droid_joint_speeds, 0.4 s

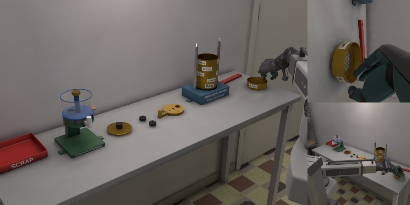R joints 64 87 93 33 -43 -99, 416 -626 63, 5 -65 -75, 100 9 -1, 19, tips 15 31 122, 21 65 123, 4 65 122, -12 65 119, -27 68 108. Torso joints 503. Camera -3 1144 765, 47 -77 -44, -85 -52 0

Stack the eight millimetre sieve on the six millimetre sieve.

[-0.01, -0.13, 0.010, 0.07, 0.12, -0.09, 0.85, 0.000, 0.005, 0.001, 0.000, -0.006, -0.001, 0.000, -0.002, 0.001, 0.000, -0.005, 0.000, 0.000, -0.006, 0.000, 0.000]
